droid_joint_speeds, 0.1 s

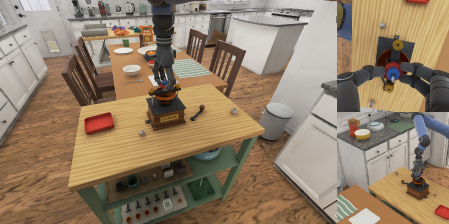R joints 124 19 -111 96 -78 31 142, 761 -18 188, -1 0 -100, 92 39 -1, 32, tips 0 -29 158, 15 25 159, -15 25 159. Torso joints 498. Base. Head -3 38. Camera 143 -7 526, 79 -3 -62, -4 -100 0

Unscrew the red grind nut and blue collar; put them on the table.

[0.12, -0.04, -0.17, 0.01, 0.16, 0.10, -1.82, 0.90, 0.000, 0.000, 0.000, 0.000, 0.000, 0.000, 0.000, 0.000, 0.000, -0.005, 0.000, 0.000, 0.00, 0.00, 0.00]
